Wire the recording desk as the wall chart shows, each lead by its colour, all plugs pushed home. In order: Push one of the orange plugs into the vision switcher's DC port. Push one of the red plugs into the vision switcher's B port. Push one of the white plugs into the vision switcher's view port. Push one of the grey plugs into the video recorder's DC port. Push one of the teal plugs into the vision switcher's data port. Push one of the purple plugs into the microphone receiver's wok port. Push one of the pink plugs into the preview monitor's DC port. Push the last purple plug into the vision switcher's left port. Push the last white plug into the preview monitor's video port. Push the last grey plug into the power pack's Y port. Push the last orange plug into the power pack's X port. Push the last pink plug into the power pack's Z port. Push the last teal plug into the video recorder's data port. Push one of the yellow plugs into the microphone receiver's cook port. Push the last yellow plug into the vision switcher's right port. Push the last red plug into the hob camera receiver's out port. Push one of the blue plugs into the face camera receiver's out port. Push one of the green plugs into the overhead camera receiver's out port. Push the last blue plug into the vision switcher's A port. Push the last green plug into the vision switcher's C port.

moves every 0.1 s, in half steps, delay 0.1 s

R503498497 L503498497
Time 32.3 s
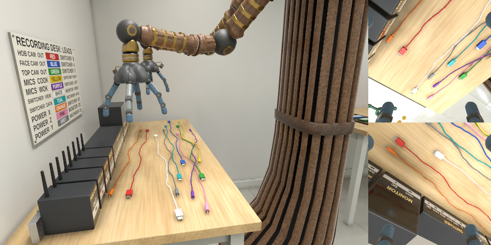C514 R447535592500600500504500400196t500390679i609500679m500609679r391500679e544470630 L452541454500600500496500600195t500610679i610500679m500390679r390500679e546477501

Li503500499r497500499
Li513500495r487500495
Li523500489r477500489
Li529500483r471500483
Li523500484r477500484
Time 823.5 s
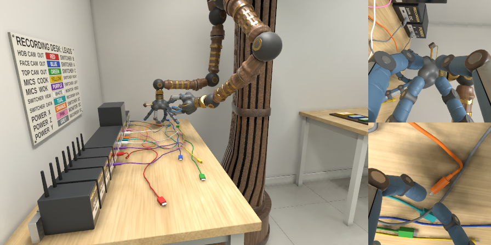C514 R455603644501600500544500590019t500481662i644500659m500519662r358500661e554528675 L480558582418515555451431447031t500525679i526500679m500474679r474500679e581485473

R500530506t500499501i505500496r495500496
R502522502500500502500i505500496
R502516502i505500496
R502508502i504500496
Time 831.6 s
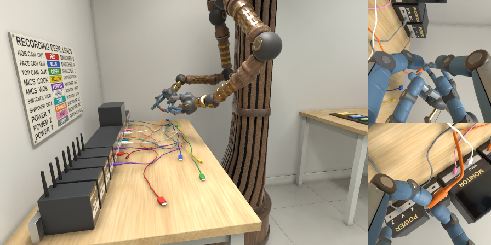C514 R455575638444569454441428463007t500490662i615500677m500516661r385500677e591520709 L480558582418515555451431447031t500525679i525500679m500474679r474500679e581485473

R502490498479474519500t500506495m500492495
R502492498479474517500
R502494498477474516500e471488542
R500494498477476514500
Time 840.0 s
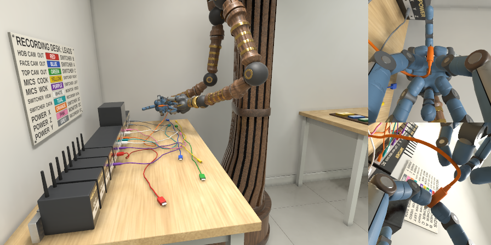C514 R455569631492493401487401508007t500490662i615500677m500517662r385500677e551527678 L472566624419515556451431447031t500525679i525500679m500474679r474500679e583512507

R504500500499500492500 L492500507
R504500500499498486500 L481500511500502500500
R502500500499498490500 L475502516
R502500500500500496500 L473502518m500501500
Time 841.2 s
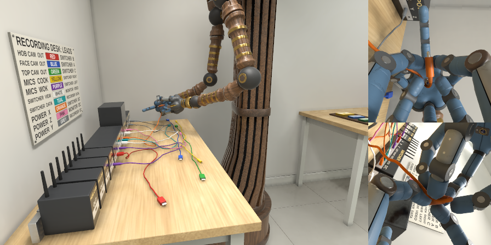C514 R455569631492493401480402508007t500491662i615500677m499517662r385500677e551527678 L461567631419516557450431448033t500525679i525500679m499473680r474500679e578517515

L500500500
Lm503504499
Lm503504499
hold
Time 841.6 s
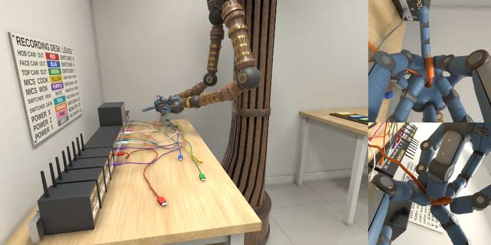C514 R455569631492493401480402508007t500491662i615500677m499517662r385500677e551527678 L461568631419516557450431448031t500525679i525500679m500474680r474500679e578517515

Lm503503498
Lm502503498
hold
hold
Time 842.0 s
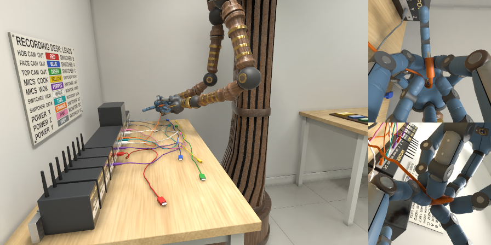C514 R455569631492493401480402508007t500491662i615500677m499517662r385500677e551527678 L461568631419516557450431448031t500525679i525500679m500475679r474500679e578517515

L508498495t500502500i502500500m502500499r498500500
L513498491t500503500m502499499
L519498491t500503500i503500500m501497499r497500500
L526496496
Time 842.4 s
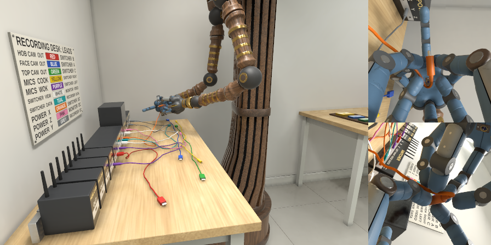C514 R455569631492493401480402508007t500491662i615500677m499517662r385500677e551527678 L463568630419516557450431448034t500528679i527500679m501474678r473500679e579517514

L532496502m500498499
L532496506
L520496505m499499501
L508498503
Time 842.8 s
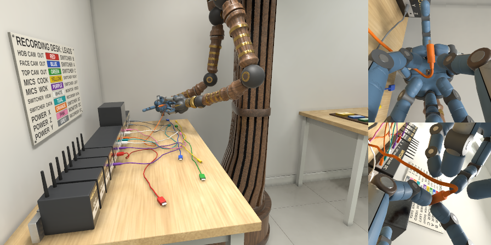C514 R455569631492493401480402508007t500491662i615500677m499517662r385500677e551527679 L469567630419516556450431447038t500529679i528500679m501471678r471500679e582515512

Lm499500501
hold
L502500502
L501500510
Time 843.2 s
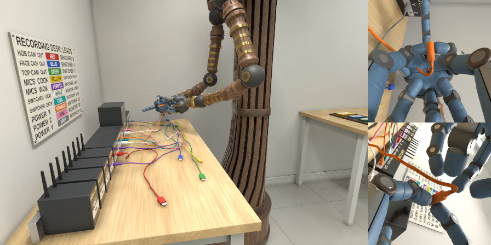C514 R455569631492493401480402508007t500491662i615500677m499517662r385500677e551527678 L469567630419516557450431448038t500529679i529500679m501471679r471500679e581515512

L499498520
L498498524
L497498520
L493500513
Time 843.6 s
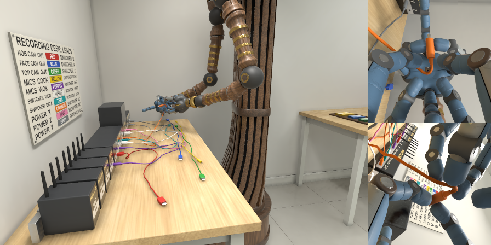C514 R455569631492493401480402508007t500491662i615500677m499517662r385500677e551527679 L468567634419516557450431447038t500529679i529500679m501471679r471500679e581516515

L486500503
L485500493
L487500487t500499500i499500500m499502500r501500500
L487502485t500497499i495500498m499504499r505500498
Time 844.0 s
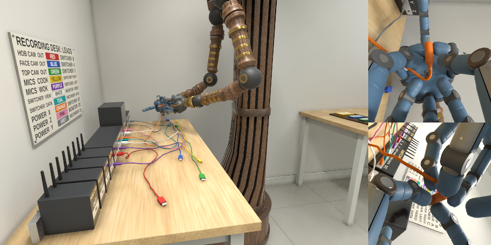C514 R455569631492493401480402508007t500491662i615500677m499517662r385500677e551527679 L465567634419515557450431447038t500529679i529500679m501471679r471500679e580517517

L487500485t500498500i497500500m500502500r503500500
L489500487t500499499i497500499m500502499r503500499
L489500491t500496498i494500497m501507497r507500497
Lt500499500i499500500m500501500r501500500
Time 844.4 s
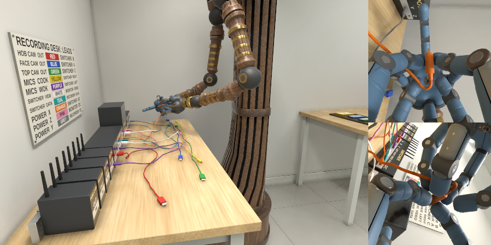C514 R455569631492493401480402508007t500491662i615500677m499517662r385500677e551527679 L462567631419516557450431448032t500526678i524500678m500474678r476500678e578517515

L500498498t500497499i495500498m500505498r505500498
Lt500495498i492500496m500509496r508500496
Lt500501501i503500501m500499501r497500501
Lt500501501i502500501m500499501r498500501
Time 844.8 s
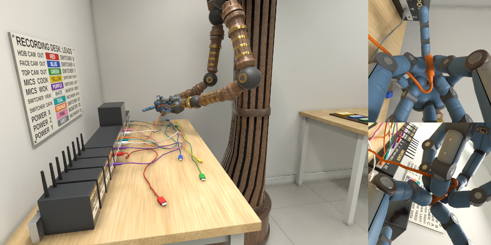C514 R455569631492493401480402508007t500491662i615500677m499517662r385500677e551527679 L462567631419516557450431448022t500521676i518500675m500480676r482500675e579517515

Lt500499500i498500500m500502499r502500500
Lt500502501i504500502m500497502r496500502
hold
hold
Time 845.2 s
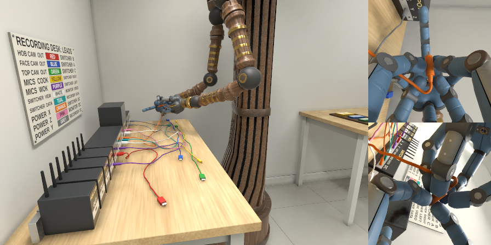C514 R455569631492493401480402508007t500491662i615500677m499517662r385500677e551527679 L462567631419516557450431448027t500524678i521500677m500477678r479500677e579517515

hold
L500498502498492498500t500499500i500500501m500501500r500500501
L500498504496484496500t500498499i498500499m500504498r503500499e537508542
L500496506496480494500t500495497i492500496m500509496r508500496
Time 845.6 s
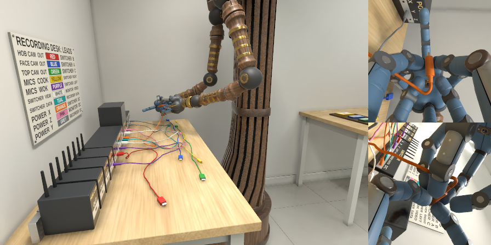C514 R455569631492493401480402508007t500491662i615500677m499517662r385500677e551527679 L461567631417517553452431446030t500525679i525500679m500475679r475500679e581517517

L500496506496478494500t500499500i498500499m500502499r502500499
L498496504496478494500t500498499i495500498m500504498r504500498
L500498502496480494500t500495498i493500497m500507497r507500497
L500498502498488496500t500494497i491500496m500509496r509500496
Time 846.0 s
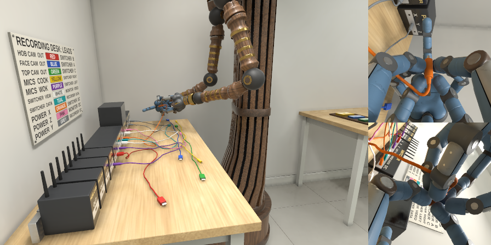C514 R455569631492493401480402509007t500491662i615500677m499517662r385500677e551527679 L461567631410523537458431441019t500521676i518500676m500482676r482500676e587520528

Li494500497m500506497r506500497
Rt500505497m501491494 L502498500t500506504i508500505m501490505r491500505
Lt500505504i509500504m501491505
Lt500501503i507500503m500493504r492500504
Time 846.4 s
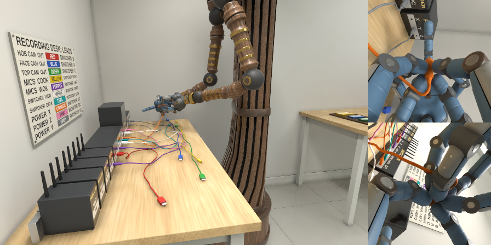C514 R455569631492493401480402508006t500491662i615500677m499517662r385500677e551527679 L461567631410523536459431440020t500520677i519500677m500481677r482500677e587520529

Lt500496501m500498501
Lt500495500
Rt500506495 Lt500495500
Lt500495500
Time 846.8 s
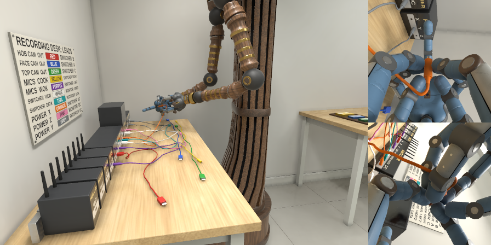C514 R455569631492493401480402508006t500491662i615500677m499516662r385500677e551527679 L461567631410523536459431440021t500517679i524500679m500477679r477500679e587520529

Lt500495500
Lt500498498i497500498m500504498r504500498
Lt500495496i491500496m500510495r510500495
Lt500492494i486500494m500515493r514500493
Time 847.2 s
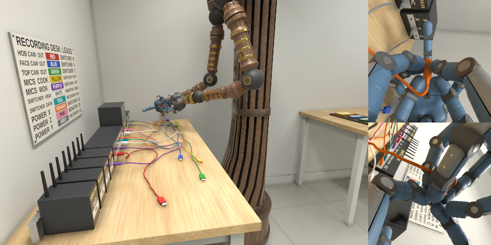C514 R455569631492493401480402508006t500490662i615500677m499516662r385500677e551527679 L461567631410523536459431440016t500514679i523500678m500479678r478500678e587520529

Lt500491495i488500494m500512494r512500494
Li491500496
Li492500496r504500498
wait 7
Rt500504497m500496497
Rt500500501m500499500
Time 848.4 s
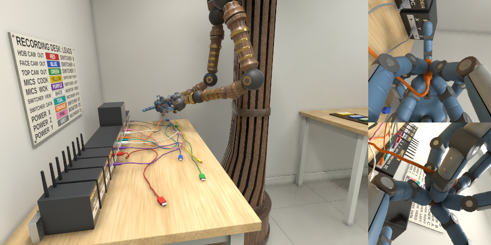C514 R455569631492493401480402509006t500490662i615500677m499516662r385500677e552527679 L461567631409523535459431440009t500513678i517500676m500484676r487500674e587520529

Rt500499500m500501500
Rt500498500m500502500
Rt500497499m500503500 Lt500491495i492501495m501507496
Rt500496500i502500499m500505501r498500499 Lt500493496i494501497m501505498r501501500
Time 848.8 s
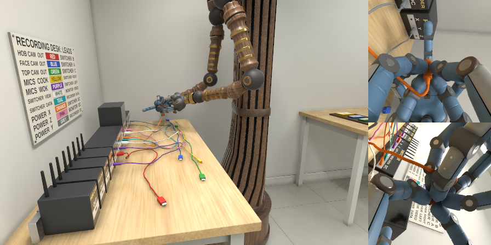C514 R455569631492493401480402509009t500488662i615500677m500517661r385500677e551527679 L461567631409523536459431440009t500513678i517500676m500485676r488500674e587520529

Rt500488500i513500493m500510501r486500493 Lt500495497i496501498m501503499r499501501
Rt500490501i517500491m500511502r483500491
Ri521500487m500511502r483500490
Ri514500491m500508502r484500489 Lt500494497r501500499
